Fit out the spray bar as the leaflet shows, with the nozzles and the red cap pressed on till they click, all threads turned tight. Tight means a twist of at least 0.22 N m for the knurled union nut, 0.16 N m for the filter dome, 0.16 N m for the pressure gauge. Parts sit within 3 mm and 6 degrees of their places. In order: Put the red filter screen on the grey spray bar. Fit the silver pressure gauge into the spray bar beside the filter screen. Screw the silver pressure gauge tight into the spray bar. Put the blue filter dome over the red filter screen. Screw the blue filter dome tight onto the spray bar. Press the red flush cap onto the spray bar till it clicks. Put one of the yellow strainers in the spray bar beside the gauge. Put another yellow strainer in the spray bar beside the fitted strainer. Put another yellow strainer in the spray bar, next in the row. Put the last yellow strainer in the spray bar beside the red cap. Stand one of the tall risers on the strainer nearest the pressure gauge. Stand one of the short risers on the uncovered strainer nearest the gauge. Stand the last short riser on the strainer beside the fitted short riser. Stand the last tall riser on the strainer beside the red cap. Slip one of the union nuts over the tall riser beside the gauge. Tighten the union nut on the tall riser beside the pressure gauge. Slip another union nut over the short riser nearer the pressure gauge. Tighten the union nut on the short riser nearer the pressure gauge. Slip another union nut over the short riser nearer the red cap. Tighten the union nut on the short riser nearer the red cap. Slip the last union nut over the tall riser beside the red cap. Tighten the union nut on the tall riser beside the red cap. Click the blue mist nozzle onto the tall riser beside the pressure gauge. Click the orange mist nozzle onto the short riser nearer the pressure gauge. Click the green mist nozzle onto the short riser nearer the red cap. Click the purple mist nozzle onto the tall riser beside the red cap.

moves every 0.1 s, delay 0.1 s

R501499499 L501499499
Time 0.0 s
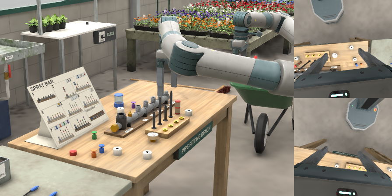C518 R610645795500600500457500410128e673590850 L521639707500600500457500410128e534584624

B502498500
B508492500
B515485500
B523477500
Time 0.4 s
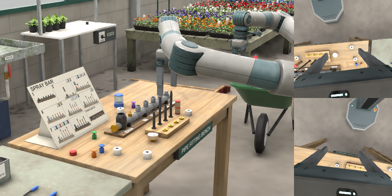C518 R608644798500600501457500410128e671590855 L520638710500600500457500410128e532584628

B530471500
B535465500
B540460500
B544456500
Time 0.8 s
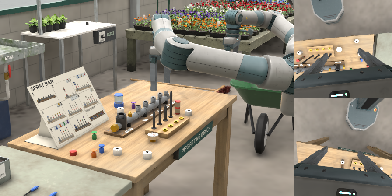C518 R601645818500600500457500410128e664590874 L512639731500600500457500410128e525585648

B546454500
B547452500
B548452500
B546454500
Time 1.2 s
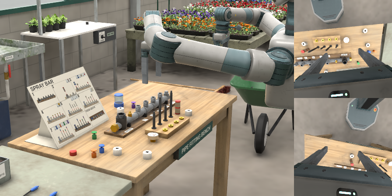C518 R591645846500600500457500410128e654590901 L503639758500600500457500410128e516584675

B543457500
B540460500
B535465500
B529471500
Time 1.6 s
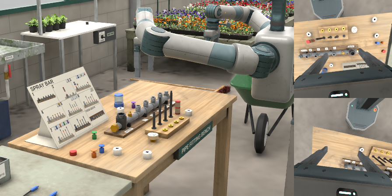C518 R583645869500600500457500410128e646590924 L494639782500600500457500410128e507584698

B522478500
B515485500
B507493500
hold
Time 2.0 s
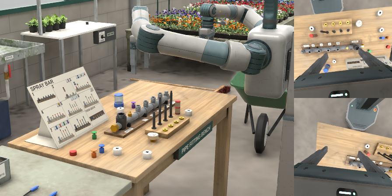C518 R580645879500600500457500410128e643590934 L491639791500600500457500410128e504584707

hold
hold
hold
hold
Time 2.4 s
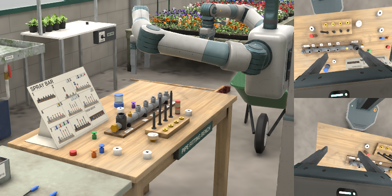C518 R580645878500600500457500410128e643590934 L491638790500600500457500410128e504584707

hold
hold
hold
L506501503
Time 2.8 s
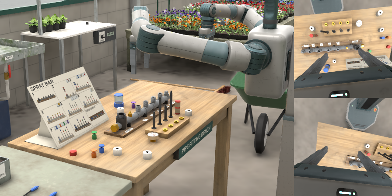C518 R580645878500600500457500410128e643590934 L491639791500600500457500410128e504584707

L511505508500500500460
L522512518500500500460
L532520526500500500460
L543528535500500500461
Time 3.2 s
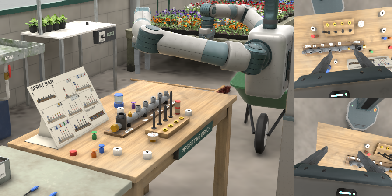C518 R580645878500600500457500410128e643590934 L497642795500600500457500409083e503586711

L550535541
L553540544e497516545
L554542545501500500500e499517550
L555544545e501520552
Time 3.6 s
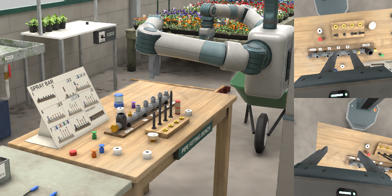C518 R580645878500600500457500410128e643590934 L512654810500600499458499409053e502590726

L555545545e504521556
L554547544e506526556
L551548542
L545547537
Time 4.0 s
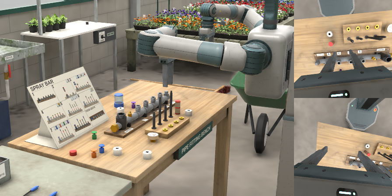C518 R580645878500600500457500410128e643590934 L529670825500600499458499409053e504597744

L537545530
L526537520
L516527511
L508515504
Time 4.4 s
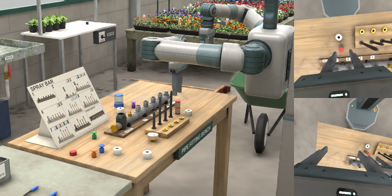C518 R580645878500600500457500410128e643590934 L539683833500600499458499409053e506606755

hold
L501502499
hold
hold
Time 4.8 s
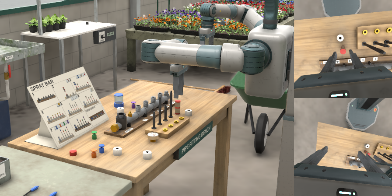C518 R580645878500600500457500410128e643590934 L540685833500600500457500409053e507607756

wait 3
L501498498
hold
L501498498
hold
hold
L500504499
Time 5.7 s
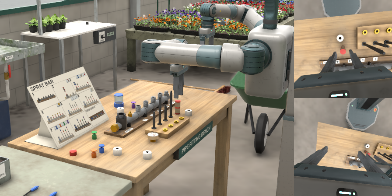C518 R580645878500600500457500410128e643590934 L540685833500600500457500410053e506607756

L499510499
L499519499
L500526499
L500525499
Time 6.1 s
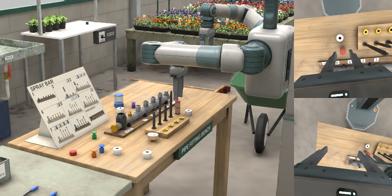C518 R580645878500600500457500410128e643590934 L540690833500600500457500409053e507611756

L500520499e501510502
L500511499e501505502
L500505499501500501460
L500501499501500500460
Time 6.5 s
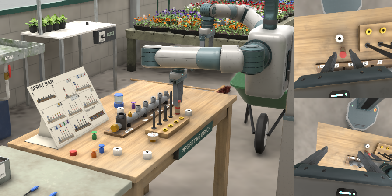C518 R580645878500600500457500410128e643590934 L540695833500600500457500410038e507613756

L501500499500500500463
L500500499500500500500
hold
hold
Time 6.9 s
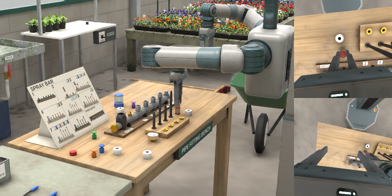C518 R580645878500600500457500410128e643590934 L540695833500600500457500410026e507613756

L500494498
L497487496
L487478488
L474472477
L459469464
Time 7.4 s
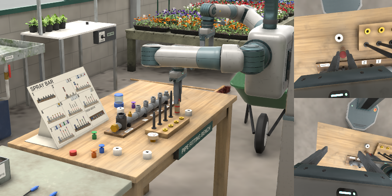C518 R580645878500600500457500410128e643590934 L537691832499600500457500410026e505610752

L447468453
L439470447e488480435
L436472444
L434473443
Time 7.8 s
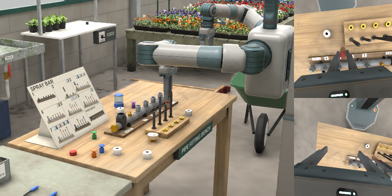C518 R580645878500600500457500410128e643590934 L520681817500600501457501410026e501604731

L434474442
L433475442
L433477442e504489445
L433479441
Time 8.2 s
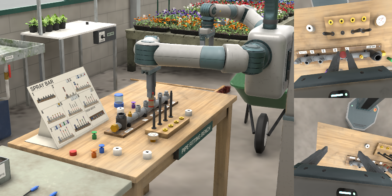C518 R580645878500600500457500410128e643590934 L499673799500600501457501410026e501600711

L435482441
L440488442
L446493446
L460499457e505502476
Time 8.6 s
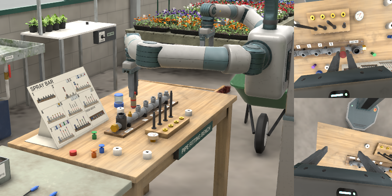C518 R580645878500600500457500410128e643590934 L478668780500600501457501410026e504599697

L474504470e503501486
L487504483e501502494
Le500501499
hold
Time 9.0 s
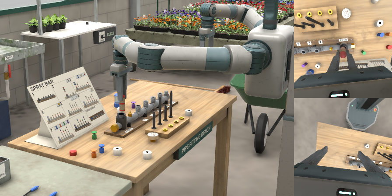C518 R580645878500600500457500410128e643590934 L469669770500600500457500410026e505599692

L500500499
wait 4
L502499500
hold
hold
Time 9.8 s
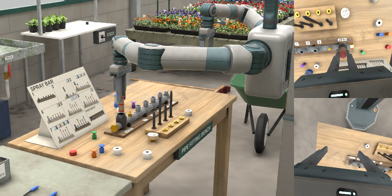C518 R580645878500600500457500410128e643590934 L469669770500600500457500410026e505599692

L501499500
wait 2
L500502501
L500506501
L500511501
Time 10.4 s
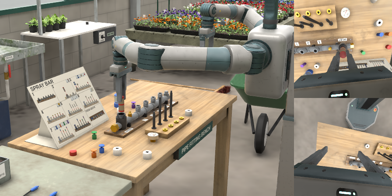C518 R580645878500600500457500410128e643590934 L469670771500600500457500410026e505600693

L500515500
L501519500
L501521499
L501520499
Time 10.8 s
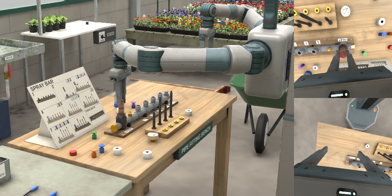C518 R580645878500600500457500410128e643590934 L469676771500600500457500410026e504603693

L501517500
hold
L501504500
hold
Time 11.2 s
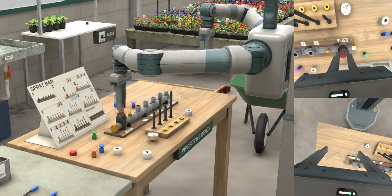C518 R580645878500600500457500410128e643590934 L469680771500600500457500410026e504605693

hold
L501501499500500500513
hold
hold
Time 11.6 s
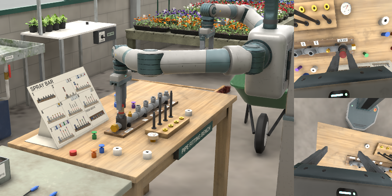C518 R580645878500600500457500410128e643590934 L469680771500600500457500410039e504605693

hold
L501495499
L501487500
L502479498
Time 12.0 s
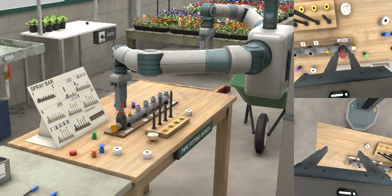C518 R580645878500600500457500410128e643590934 L469679771500600500457500410039e504605693

L505474496500498500500
L514478489500492500500
L526491480500484500500e507495477
L539508469500476500537e512500463
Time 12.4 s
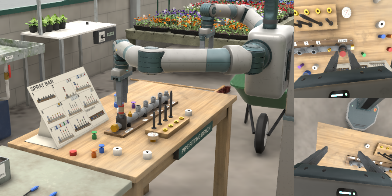C518 R580645878500600500457500410128e643590934 L472673768499600500464500407039e506602689

L550523459501468499500
L558532453501463499500
L563538450501459499500
L562538453500459499500
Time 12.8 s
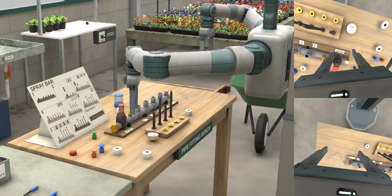C518 R580645878500600500457500410128e643590934 L489682755499600501502501400076e512605672

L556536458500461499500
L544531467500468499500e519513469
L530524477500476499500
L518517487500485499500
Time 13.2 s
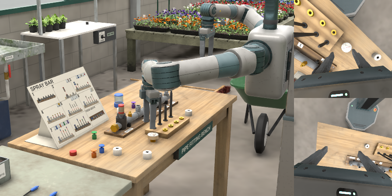C518 R580645878500600500457500410128e643590934 L505693743499600500539501408076e519610660

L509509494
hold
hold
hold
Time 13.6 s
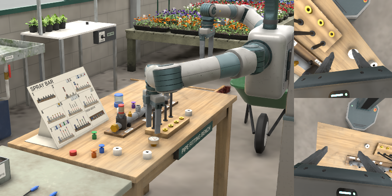C518 R580645878500600500457500410128e643590934 L507695741500600500545500411076e520611659

L501494495500498500500
L502490489500496500500
L502490474500493500500
L503495462500491500500
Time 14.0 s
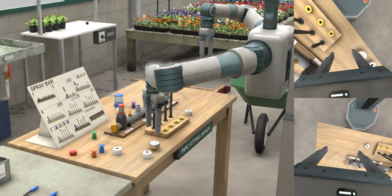C518 R580645878500600500457500410128e643590934 L507693738500600500549500413076e523611656

L503502463500491500500
L502507472500492500500
L501507485
hold
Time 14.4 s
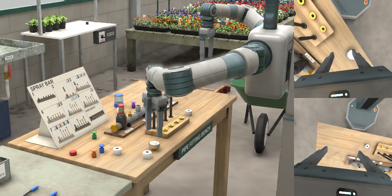C518 R580645878500600500457500410128e643590934 L508695728500600501556501417076e530611648

hold
hold
hold
L502495496
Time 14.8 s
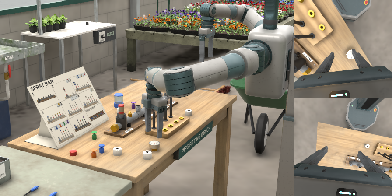C518 R580645878500600500457500410128e643590934 L507695728500600500557500418076e530611647

L502491491
L502491479
L503494469
L503502469
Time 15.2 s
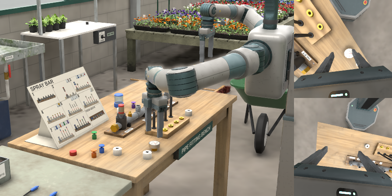C518 R580645878500600500457500410128e643590934 L508693723500600500557500418076e534611643

L502508477
L501511488
L500513495
L501518499
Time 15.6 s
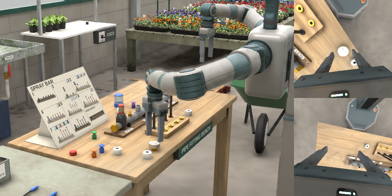C518 R580645878500600500457500410128e643590934 L508696717500600500557500418076e538611639

L501522500
L501521499
L501517499
hold
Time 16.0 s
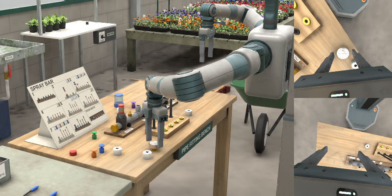C518 R580645878500600500457500410128e643590934 L508703717500600500557500418076e538613640

L501504500500500500460
L501501501500500500460
L501500501500500500460
L501500500500500500490
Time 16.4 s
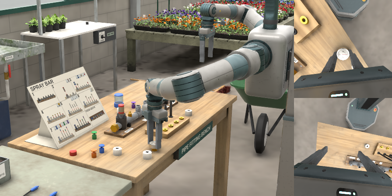C518 R580645878500600500457500410128e643590934 L508704717500600500557500418048e537613640

L501500500500500500490
L501500500500500500490e498497501
hold
hold
hold
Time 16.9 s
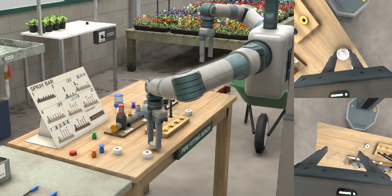C518 R580645878500600500457500410128e643590934 L508704717500600500557500418048e537613640

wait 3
L502494500
L503488502500499500500
L505477508500496500500
L506468518500492500500
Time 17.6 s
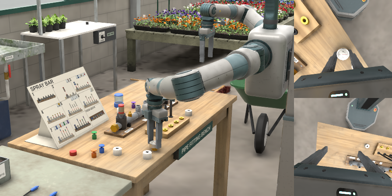C518 R580645878500600500457500410128e643590934 L508702717500600500557500418048e537612640

L500461534500488500500
L491457549500485500500
L481457561500484500500e454486550
L473459567500484500500e452484560
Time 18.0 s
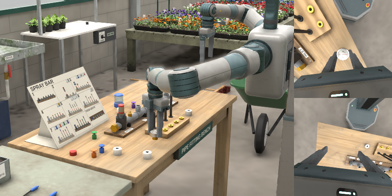C518 R580645878500600500457500410128e643590934 L507690728500600500568500427048e528609649

L469462570500484500500e453482566
L467465571500484501500
L466469572501484501500
L465474573501484501500
